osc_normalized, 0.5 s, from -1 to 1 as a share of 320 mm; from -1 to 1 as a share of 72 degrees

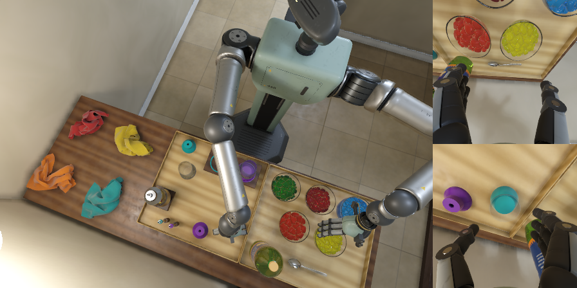R 719 -6 140, 14 10 -98, -52 86 1, 95, tips 0 -57 145, 23 56 147, 0 56 147, -23 56 147. L 582 392 251, 42 0 -91, 0 100 0, 126, tips 0 76 145, 23 -74 147, 0 -74 147, -23 -74 147. Base. Camera 652 -85 1232, -25 -10 -96, -36 93 -1

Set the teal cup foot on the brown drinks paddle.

[0.000, 0.005, -0.203, 0.000, 0.000, 0.000, -0.48, 0.000, 0.000, 0.000, 0.000, 0.000, 0.000, 0.000, 0.000, 0.000, 0.000, 0.000, 0.000, 0.001, 0.000, -0.001, 0.000, 0.000, 0.000, -1.00, 0.000, 0.000, 0.000, 0.000, 0.000, 0.000, 0.000, 0.000, 0.000, 0.000, 0.000, 0.000, 0.000, 0.000, 0.000]
